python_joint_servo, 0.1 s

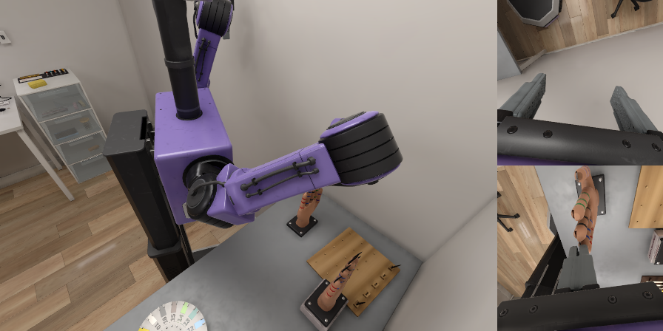R joints 135 26 43 110 120 75 3, 411 -100 259, -23 9 -97, 41 -89 -18, 2. L joints 161 -17 -82 91 68 -128 -31, 250 500 598, 0 0 -100, 0 100 0, 94. Torso joints 783. Base. Camera 45 -566 816, 22 72 -66, 96 -28 1
right.servo_j([2.361, 0.451, 0.748, 1.913, 2.090, 1.314, 0.047])
right.gripper.move(0.002)
left.servo_j([2.810, -0.297, -1.433, 1.586, 1.181, -2.241, -0.542])
left.gripper.move(0.094)
torso.move(0.783)
base.move(0.000, 0.000, 0.000)

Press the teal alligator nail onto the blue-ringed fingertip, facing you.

right.servo_j([2.359, 0.451, 0.748, 1.912, 2.089, 1.313, 0.048])
right.gripper.move(0.000)
left.servo_j([2.809, -0.297, -1.434, 1.587, 1.180, -2.239, -0.544])
